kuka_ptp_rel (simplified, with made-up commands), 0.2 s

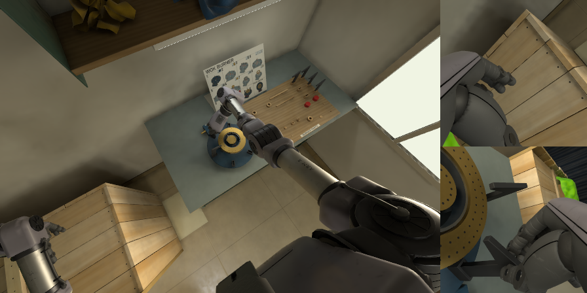R joints 46 7 31 49 -89 -147, 579 -212 141, 36 28 -89, -60 80 1, 2, tips 15 37 124, 21 54 125, 5 54 125, -12 43 56, -28 41 51. L joints 12 37 99 23 -105 0, 410 524 292, -54 21 -81, -84 -13 52, 96, tips 15 12 123, 26 -105 124, 5 -106 125, -16 -106 122, -40 -102 103. Torso joints 786. Base. Camera 207 -29 943, 31 -19 -93, -53 -85 0

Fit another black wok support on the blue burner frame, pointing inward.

R: PTP_REL {A1 1.86, A2 -0.09, A3 -4.71, A4 -0.16, A5 1.83, A6 -2.15}
R: GRIP(0.0)
L: PTP_REL {A1 -0.13, A2 0.09, A3 0.09, A4 0.09, A5 0.01, A6 0.07}
